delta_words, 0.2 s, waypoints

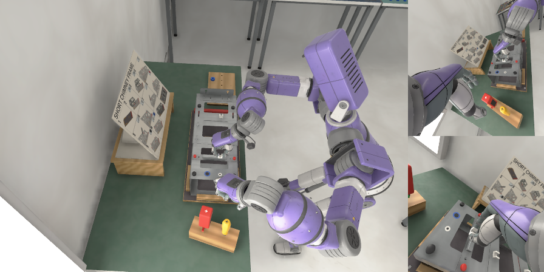R 94 1002 697, 1 100 0, -100 1 7, 5, tips 15 32 124, 16 60 126, 7 45 62, -10 43 56. L 104 818 411, 0 100 0, 64 0 -77, 60, tips 15 -9 124, 24 -84 125, 6 -84 125, -10 -40 66. Base. Camera 1211, 2 78 62, 100 -3 0

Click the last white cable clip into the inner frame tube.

R right 2 down 14 near 42 ccw 1 close 5t502514496i502486495m500500500r500500500 L right 0 open 1t500500500i500500500m500500500r500500500 B500500500
